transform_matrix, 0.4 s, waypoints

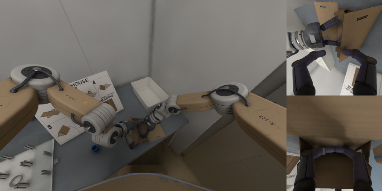R 344 28 2, -21 61 -76, -94 -33 -1, 0, tips 0 -6 128, 0 5 128. L 346 34 103, 53 -37 -76, -27 78 -57, 41, tips 0 29 131, 0 -28 130. Base. Camera 98 -1 606, 69 0 -73, -1 -100 0
right matrix: 0.256 -0.944 -0.208 0.344 -0.720 -0.329 0.611 0.028 -0.645 -0.007 -0.764 0.002; gripper: 0.000; thumb: 0.000 -0.006 0.128; index: 0.000 0.005 0.128
left matrix: -0.806 -0.267 0.528 0.346 -0.503 0.779 -0.375 0.034 -0.311 -0.568 -0.762 0.103; gripper: 0.041; thumb: 0.000 0.029 0.131; index: 0.000 -0.028 0.130
base: 0.000 0.000 0.000

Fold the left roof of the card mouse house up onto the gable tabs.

right matrix: 0.254 -0.944 -0.210 0.342 -0.722 -0.329 0.608 0.028 -0.643 -0.003 -0.766 -0.005; thumb: 0.000 0.005 0.121; index: 0.000 -0.014 0.117
left matrix: -0.807 -0.265 0.527 0.349 -0.502 0.777 -0.379 0.023 -0.309 -0.570 -0.761 0.095; thumb: 0.000 0.029 0.130
